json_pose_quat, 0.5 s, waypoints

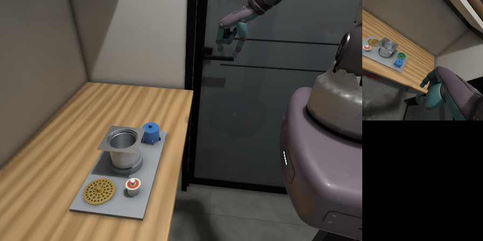R 306 -334 318, 0 0 -100, 100 -1 0, 10, tips 15 28 124, 15 64 125, 6 43 74, -10 40 66, -21 39 59. Camera 238 385 568, 23 -78 -59, -95 -30 2
{"arm": {"position": [0.306, -0.334, 0.318], "rotation": [0.000, -0.709, -0.705, 0.000], "gripper": 0.010, "thumb": [0.015, 0.028, 0.124], "index": [0.015, 0.064, 0.125], "middle": [0.006, 0.043, 0.074], "ring": [-0.010, 0.040, 0.066], "little": [-0.021, 0.039, 0.059]}}

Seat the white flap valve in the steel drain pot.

{"arm": {"position": [0.383, -0.180, 0.256], "rotation": [-0.016, -0.840, -0.540, 0.040], "gripper": 0.011, "thumb": [0.015, 0.029, 0.124], "index": [0.015, 0.066, 0.125], "middle": [0.006, 0.044, 0.074], "ring": [-0.010, 0.041, 0.066]}}
